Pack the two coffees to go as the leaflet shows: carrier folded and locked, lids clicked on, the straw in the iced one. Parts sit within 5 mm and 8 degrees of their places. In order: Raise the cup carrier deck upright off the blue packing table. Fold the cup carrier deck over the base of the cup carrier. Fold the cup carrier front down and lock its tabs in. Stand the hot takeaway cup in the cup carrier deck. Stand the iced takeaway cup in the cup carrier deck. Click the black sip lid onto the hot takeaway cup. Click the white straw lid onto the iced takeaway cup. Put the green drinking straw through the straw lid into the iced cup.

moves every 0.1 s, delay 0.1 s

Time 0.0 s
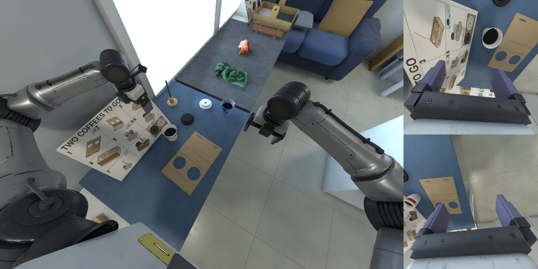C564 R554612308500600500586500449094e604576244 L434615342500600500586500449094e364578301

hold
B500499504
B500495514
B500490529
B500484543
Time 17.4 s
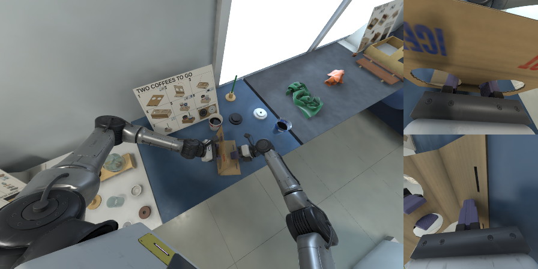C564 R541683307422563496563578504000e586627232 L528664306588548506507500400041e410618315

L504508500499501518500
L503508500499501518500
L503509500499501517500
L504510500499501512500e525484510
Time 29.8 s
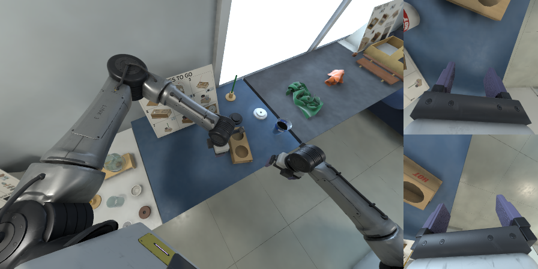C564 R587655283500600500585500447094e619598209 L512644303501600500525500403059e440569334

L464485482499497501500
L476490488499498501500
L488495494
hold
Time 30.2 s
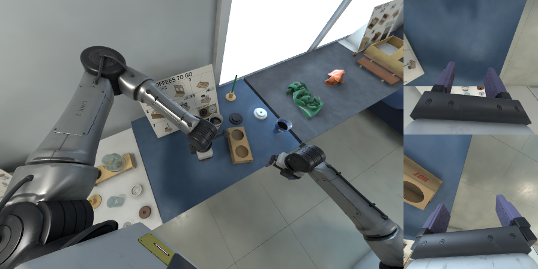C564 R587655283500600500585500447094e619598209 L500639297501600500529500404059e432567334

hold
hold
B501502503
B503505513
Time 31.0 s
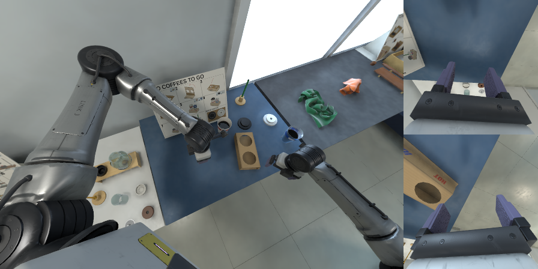C564 R587655283500600500585500448094e619598209 L499638296500600500529500404059e431566334

B521526574
B523526577
B525525577
B525523574
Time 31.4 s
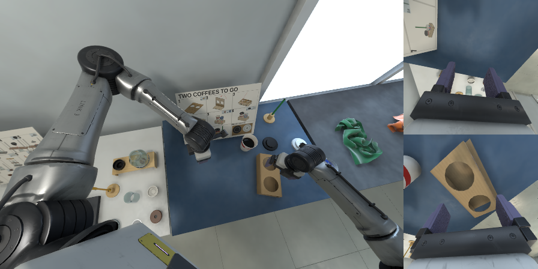C564 R587655283500600500585500447094e620598203 L499638296500600500529500404059e435566333

B524519567
B521515558
B516511545
B511507530
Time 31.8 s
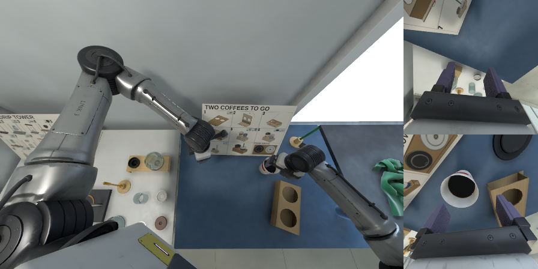C564 R587655283500600500585500447094e619598205 L499638296500600500529500404059e433566333

B506503514
hold
hold
hold
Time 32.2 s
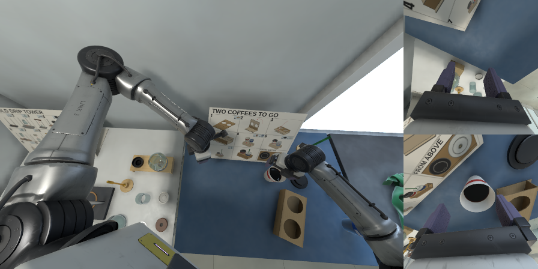C564 R587655283500600500585500447094e619598209 L499638296500600500529500404059e431566334

hold
hold
hold
hold
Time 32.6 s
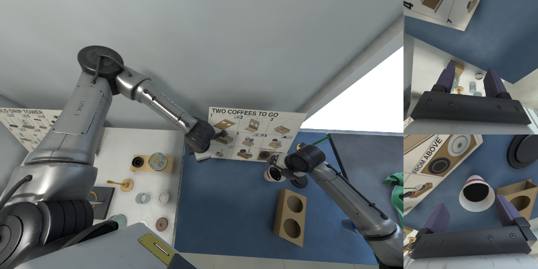C564 R587655283500600500585500447094e619598209 L499638296500600500529500404059e431566334

R504509495
R507518492
R507527492
R503529497500500500478
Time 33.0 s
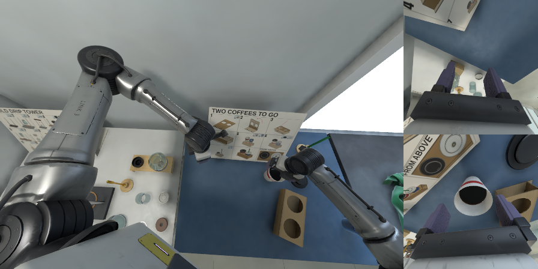C564 R589659281500600500585500448094e619600207 L499638296500600500529500404059e431566334

R500527500
R499521501
R500512500
hold
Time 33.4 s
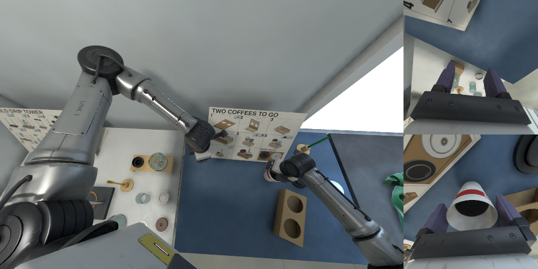C564 R589670281500600500585500448084e617605206 L499638296500600500529500404059e431566334

R500500500
hold
hold
hold
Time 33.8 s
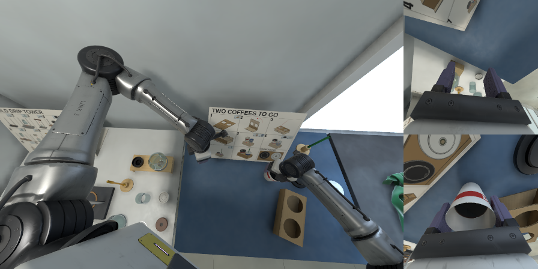C564 R589670281500600500585500447074e617605206 L499638296500600500529500404059e431566334

hold
R500484499
R500467498
R502457493
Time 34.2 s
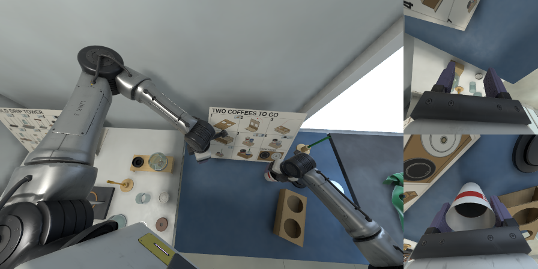C564 R589666281500600500585500447073e618604206 L499638296500600500529500404059e431566334

R503459485e513477485
R505468470
R506478456
R508490444499501500500
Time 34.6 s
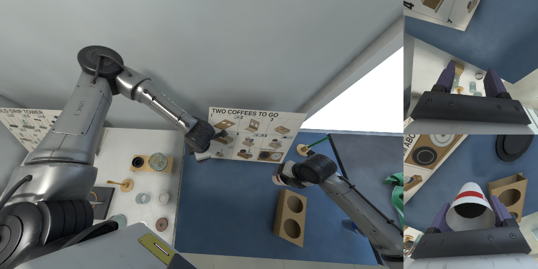C564 R590651272500600501585500448073e623596200 L499638296500600500529500404059e431566334

R508497438
R509500436
R509500436
R508499437500501500500
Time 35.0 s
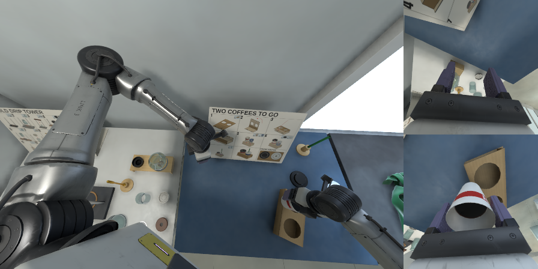C564 R594649247500600500585500447073e626590177 L499638296500600500529500404059e431566334

R507500442
R505505457
R504510476
R502508491
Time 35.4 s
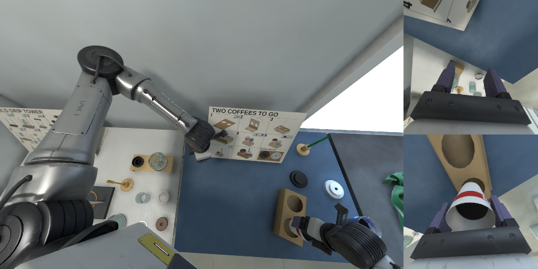C564 R596651227500600500584500446073e624581155 L499638296500600500529500404059e431566334

R501503497
hold
hold
R500500500
